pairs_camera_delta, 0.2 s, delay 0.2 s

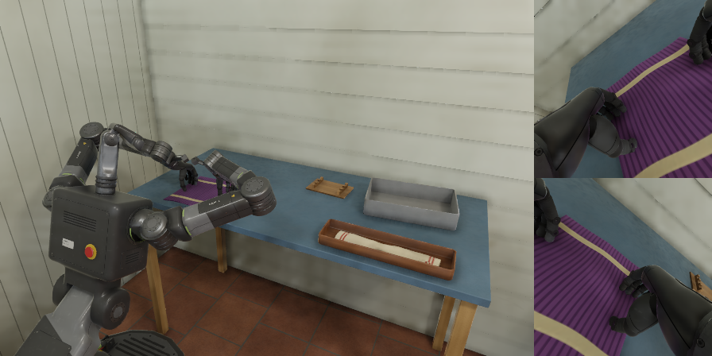R -178 65 1551, -6 88 48, 39 -42 82, 50, tips 15 14 124, 21 79 125, 4 80 125, -12 80 122, -28 82 109. L -344 33 1625, 10 91 40, -46 40 -79, 51, tips 15 -14 125, 21 -80 125, 4 -79 125, -12 -80 121, -28 -82 109. Base. Camera 1570, 0 -91 -42

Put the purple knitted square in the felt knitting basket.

R: position x=-1 y=+12 z=+5 grip=+1 thumb thumb_x=+0 thumb_y=+0 thumb_z=+0 index index_x=+0 index_y=+0 index_z=+0 middle middle_x=+0 middle_y=+0 middle_z=+0 ring ring_x=+0 ring_y=+0 ring_z=+0 little little_x=+0 little_y=+0 little_z=+0 | L: position x=+0 y=+12 z=+5 rotation rx=+0.0 ry=+0.0 rz=-0.1 thumb thumb_x=+0 thumb_y=+0 thumb_z=+0 index index_x=+0 index_y=+0 index_z=+0 middle middle_x=+0 middle_y=+1 middle_z=+0 ring ring_x=+0 ring_y=+1 ring_z=+0 little little_x=+0 little_y=+0 little_z=+0 | base forward=+0 left=+0 turn_left=+0.0
